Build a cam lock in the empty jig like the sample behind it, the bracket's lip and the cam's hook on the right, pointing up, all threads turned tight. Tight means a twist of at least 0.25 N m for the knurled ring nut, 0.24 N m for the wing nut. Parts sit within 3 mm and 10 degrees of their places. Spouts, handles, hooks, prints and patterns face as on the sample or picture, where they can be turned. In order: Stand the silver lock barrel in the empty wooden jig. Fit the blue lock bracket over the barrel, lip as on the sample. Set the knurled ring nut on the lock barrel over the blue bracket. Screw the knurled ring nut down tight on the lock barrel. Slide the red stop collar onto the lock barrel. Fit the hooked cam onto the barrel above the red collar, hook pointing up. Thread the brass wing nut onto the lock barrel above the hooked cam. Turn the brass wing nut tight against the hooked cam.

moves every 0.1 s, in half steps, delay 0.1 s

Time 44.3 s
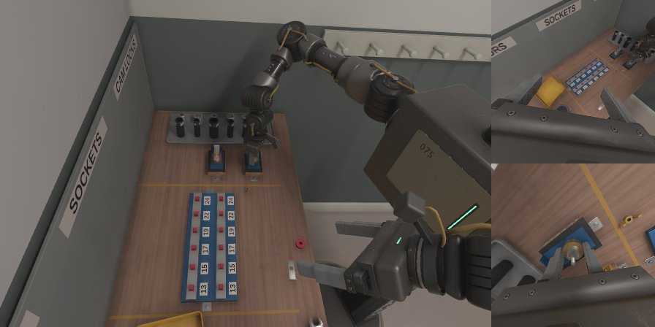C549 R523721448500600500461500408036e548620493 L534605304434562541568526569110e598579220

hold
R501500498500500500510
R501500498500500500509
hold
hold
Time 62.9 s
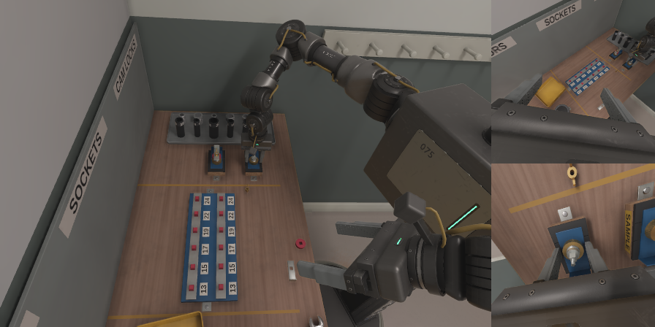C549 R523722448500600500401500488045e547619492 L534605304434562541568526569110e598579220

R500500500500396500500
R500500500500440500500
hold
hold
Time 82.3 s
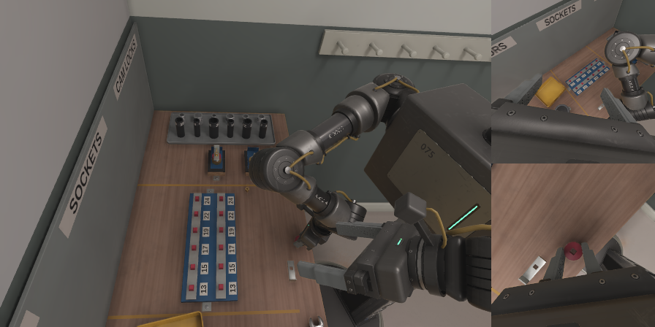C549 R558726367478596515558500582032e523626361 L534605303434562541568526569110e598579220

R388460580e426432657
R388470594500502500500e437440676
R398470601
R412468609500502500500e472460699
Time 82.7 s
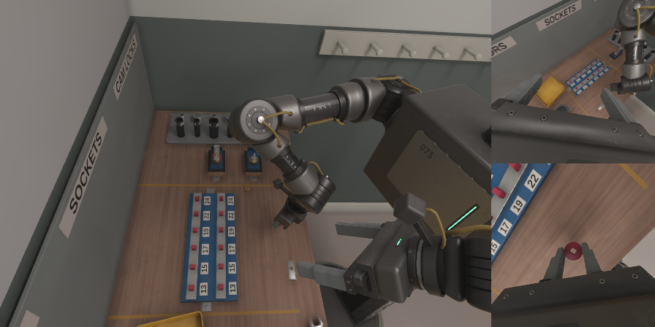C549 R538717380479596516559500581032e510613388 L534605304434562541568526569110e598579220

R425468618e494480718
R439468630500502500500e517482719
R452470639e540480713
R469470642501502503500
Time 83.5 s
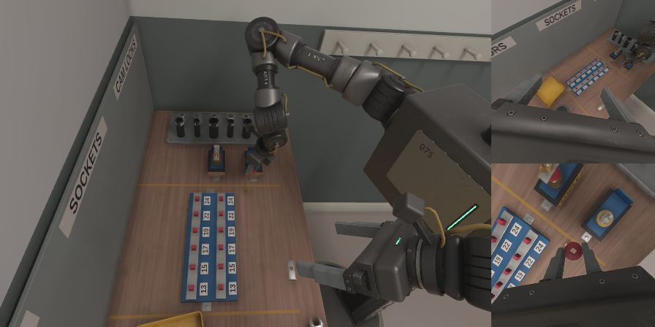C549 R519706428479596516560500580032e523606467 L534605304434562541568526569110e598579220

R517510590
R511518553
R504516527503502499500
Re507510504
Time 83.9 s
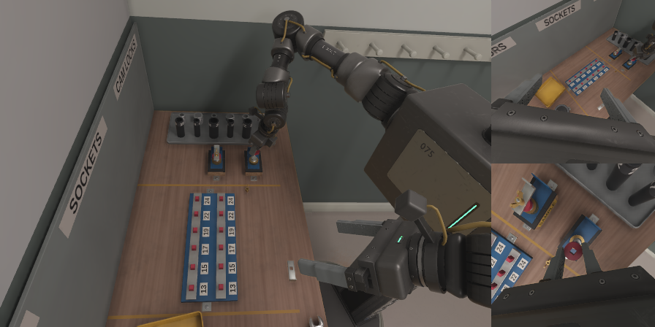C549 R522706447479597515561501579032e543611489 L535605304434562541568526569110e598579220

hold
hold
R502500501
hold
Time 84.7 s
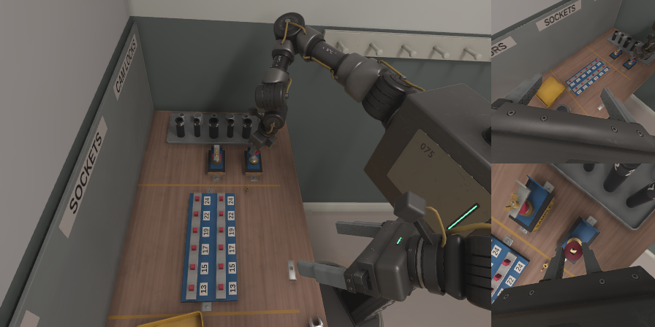C549 R522708448479596516561500579032e543613489 L534605304434562541568526569110e598579220

R501524503
R500520500
R500520500
R501520498
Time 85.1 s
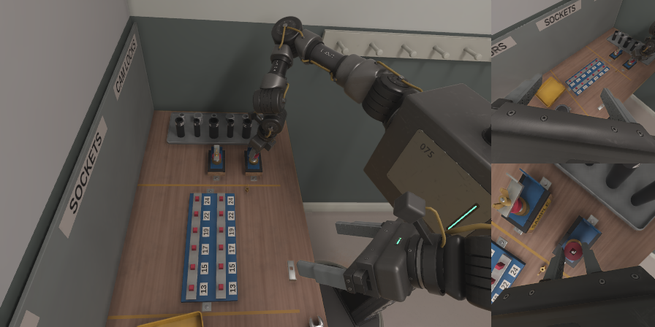C549 R522713448479596517561500579032e543616489 L534605304434562541568526569110e598579220

R500518500e501514503
hold
hold
hold
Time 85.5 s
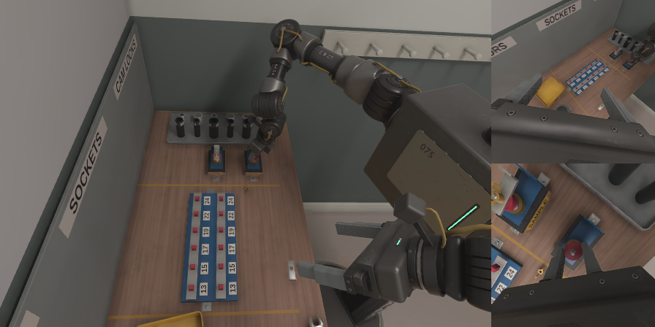C549 R522716448479596517561500579032e543618489 L534605303434562541568526569110e598579220

hold
hold
R500500500500500500516
hold
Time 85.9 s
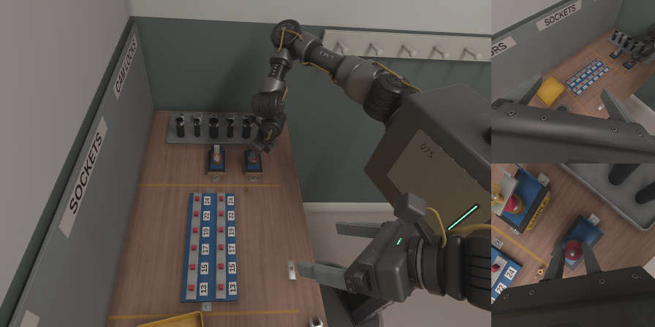C549 R522716448479596516561500579032e543618489 L534605303434562541568526569110e598579220

hold
hold
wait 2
R500484500
R501466498
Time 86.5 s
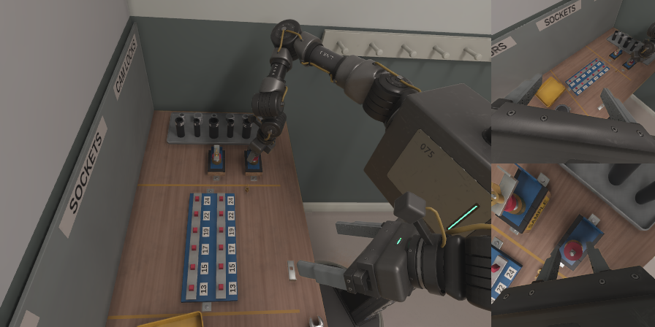C549 R522716448479596516561500579048e543618489 L534605304434562541568526569110e598579220

R500444486497502501500
R501438469496506499500
R499456432492514497500
R499484399489522498493
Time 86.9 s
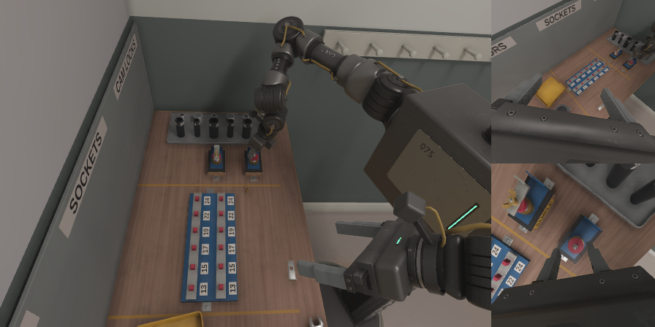C549 R522708446479597515562501578048e543615489 L534605304434562541568526569110e598579220

R499506370486528496500
R504516359484530495500e391494371
R510518356483532493500
R519520357484532495500
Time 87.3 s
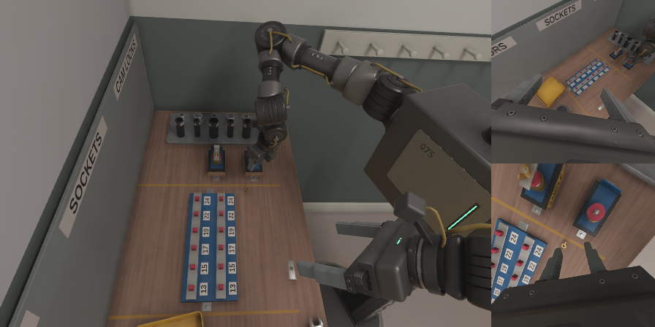C549 R522707424483598510574506567041e525613471 L534605303434562541568526569110e598579220

R527518360484532495500
R532520360483532493500
R533520362483532493500e458518370
R537520364484532492500
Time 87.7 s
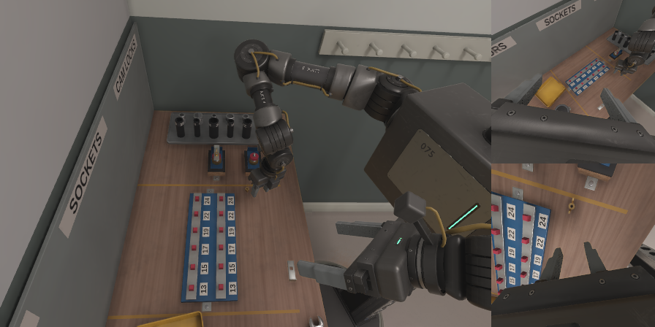C549 R526710398488599503587509549041e511616445 L534605304434562541568526569110e598578220

R544518366487532491500
R552518366485534490500
R556518367485532490500
R560520372487532491500
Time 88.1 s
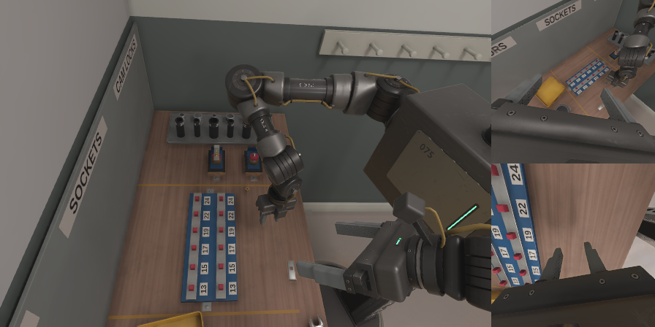C549 R534714372493600496595507529041e506620420 L534605303434562541568526569110e598579220

R563518374487530491500e511530381
R565518382488530490500
R554520406489524491500
R542524432493518493500
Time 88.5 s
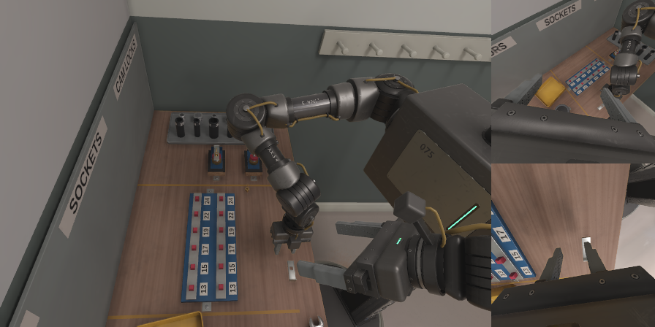C549 R545718349498599489600503509041e508627398 L534605304434562541568526569110e598579220

R524522463495510497500
R511516483
R504508498
hold
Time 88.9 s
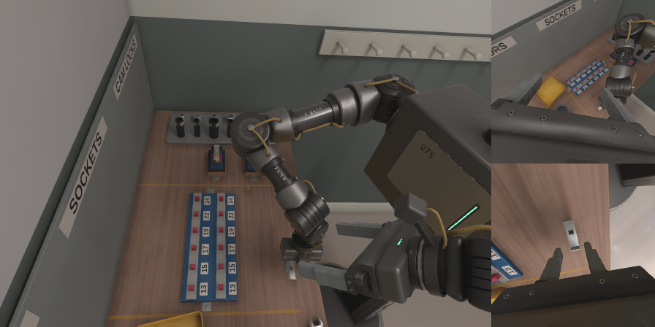C549 R551722339500599486600500500041e511632390 L534605303434562541568526569110e598579220

R500500500
hold
hold
R500514500
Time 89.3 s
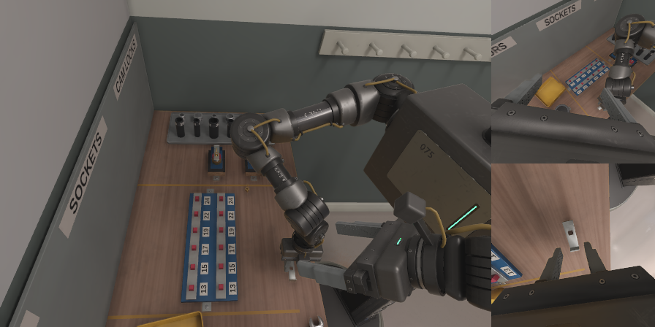C549 R552722339500599485600500500041e511633390 L534605303434562541568526569110e598579220

R500528500
R498540499
R499540497
R499534497
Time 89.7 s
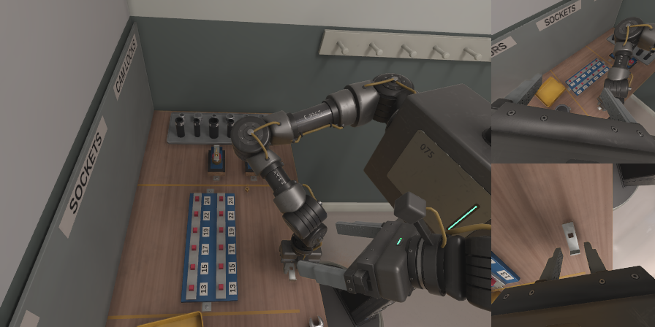C549 R551726339500599485600500501041e512636390 L534605304434562541568526569110e598579220

R501524498
R501510498
hold
hold
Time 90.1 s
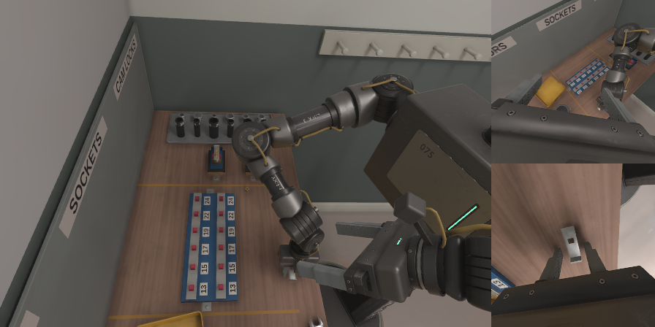C549 R551731339500599485600500501041e513640391 L534605303434562541568526569110e598579220

R500500500500502500460
hold
hold
hold
hold
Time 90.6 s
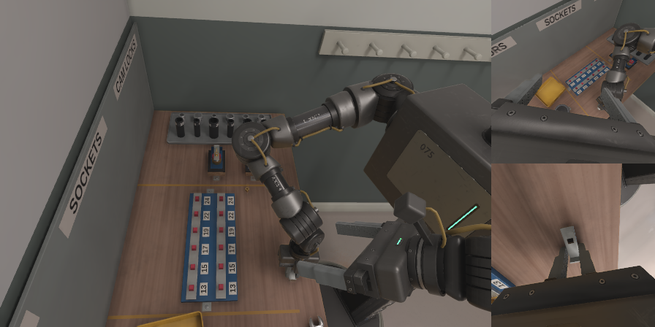C549 R551732339500599485600500500020e513640391 L534605303434562541568526569110e598579220

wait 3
R499484504500496500500
R497466512502490501500
R491446535502472504500e482444517
R486440562505450508500
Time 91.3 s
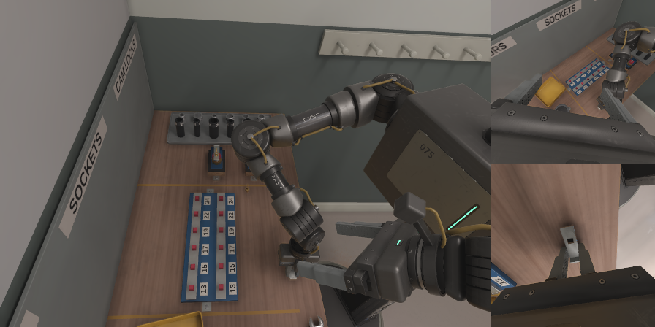C549 R551729339500599485600500502020e512638391 L534605303434562541568526569110e598579220

R475446596508424510500
R469462621510406511500
R466472636511396509500
R466476640511392509500
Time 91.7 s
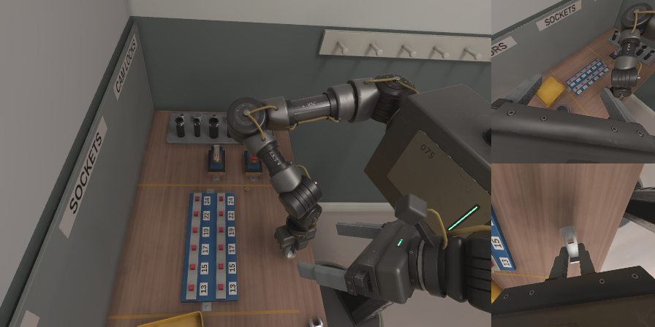C549 R547719355500599489590505544020e508627402 L534605303434562542568526569110e598579220

R464476639512390508500e499460633
R465476637511388505500
R466476636512390503500
R467476638511388502500
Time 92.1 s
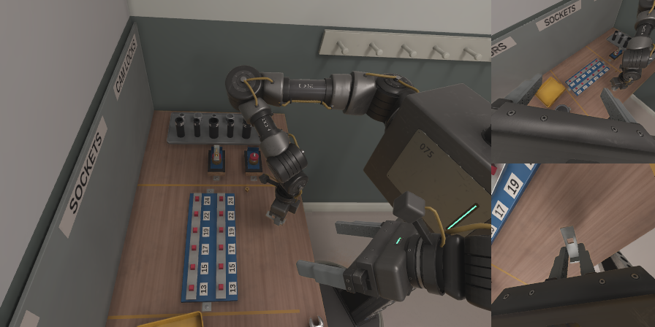C549 R541715381500600496540504592020e507621428 L534605304434562541568526569110e598579220

R467476638511390502500
R465476637510388499500
R466476636511390498500e570474637
R463476636510388495500e582476630
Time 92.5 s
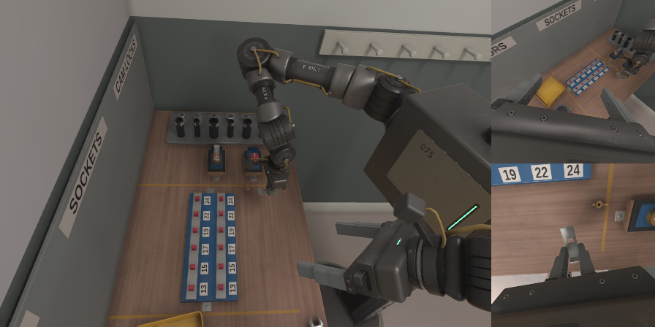C549 R534710407500600502470498595020e516616456 L534605304434562541568526569110e598579220

R466476636512390493500e590480621
R467478634511390490500e593488606
R469484628511396490500
R470494615511406490500
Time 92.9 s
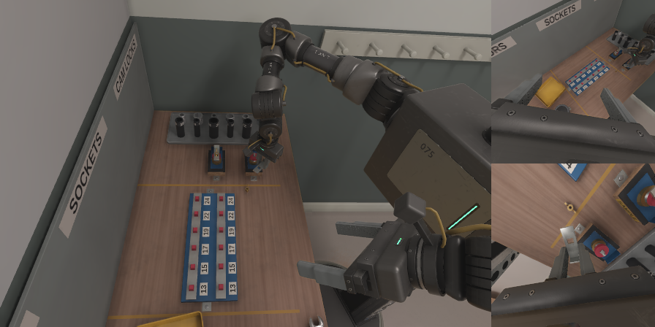C549 R528706432500600509415495552020e533612480 L534605303434562541568526569110e598579220

R476508592507426493500
R482516565506446494500
R490518534505470496500
R495514516503484499500
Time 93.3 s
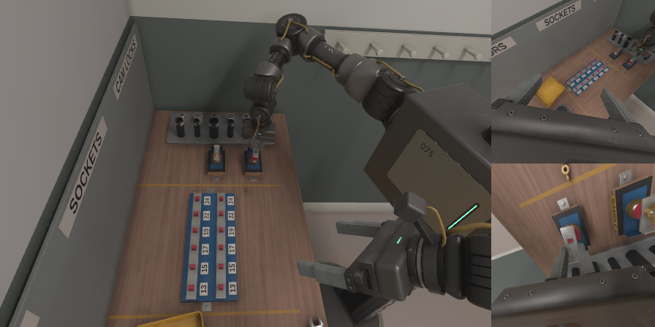C549 R523706451500599513400499505020e545614491 L534605304434562541568526569110e598579220

hold
R501502503500498500500
R500500500
hold
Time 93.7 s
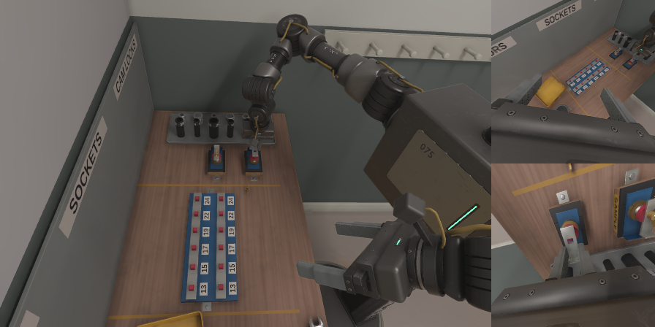C549 R523708453499599515400500498020e546614491 L534605303434562541568526569110e598579220

hold
hold
R500512500
R500524500500498500500
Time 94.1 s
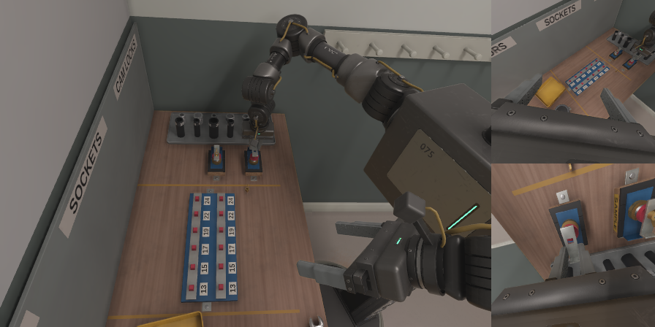C549 R522708453500599515400500498020e546614491 L534605304434562541568526569110e598579220

R502528501
R500522500
R500516500
R500512500
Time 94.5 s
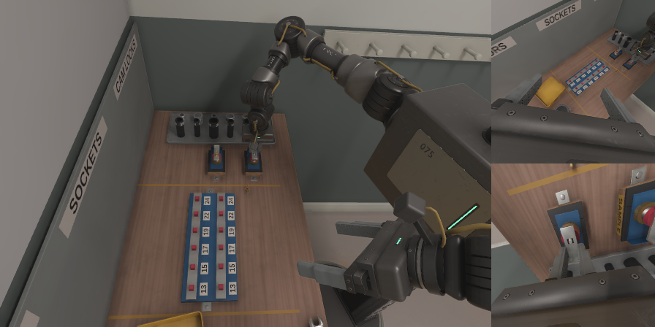C549 R522713453500599515400500497020e545616490 L534605304434562541568526569110e598579220

R500508500
hold
hold
hold
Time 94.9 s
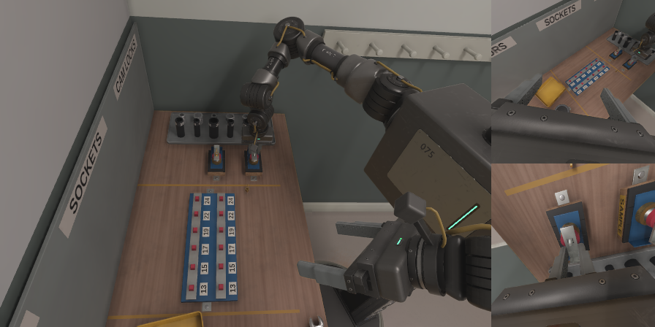C549 R522715453499599515400500497020e544616490 L534605304434562541568526569110e598579220

R500500500500500500516
hold
hold
hold
hold
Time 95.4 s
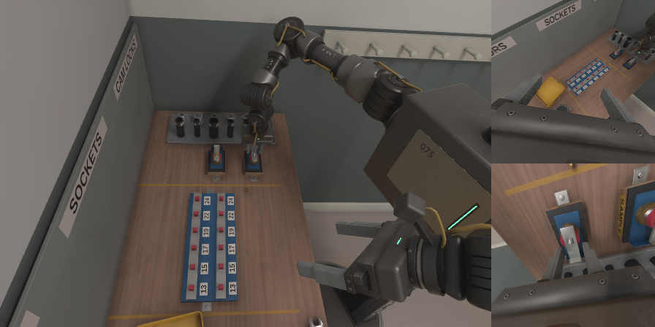C549 R522715453499599515400500497036e544616490 L534605304434562541568526569110e598579220

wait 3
R500482500
R501466496
R497452479497496501500
R494454455494490498500
R487476417491480496500
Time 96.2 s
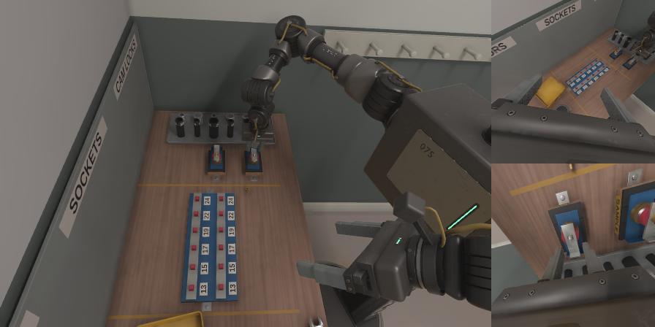C549 R522710452499599514400500496036e545615491 L534605304434562541568526569110e598579220

R480510389488472497500e426490435
R478544373486470496500
R480564381485472497500
R486568405488478497500
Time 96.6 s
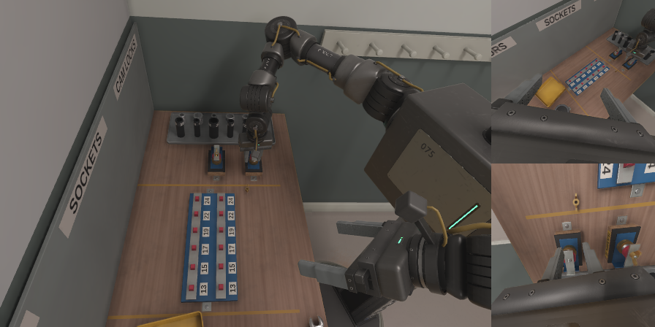C549 R519709434499600507402501481036e533613481 L534605304434562541568526569110e598579220

R491558434490484501500
R495540463493490500500
R499526483
hold
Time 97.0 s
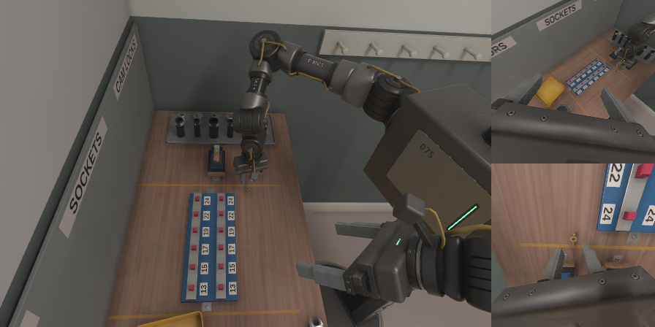C549 R517720419500600501405500469036e524619470 L534605303434562541568526569110e598579220

hold
hold
R500500500
hold
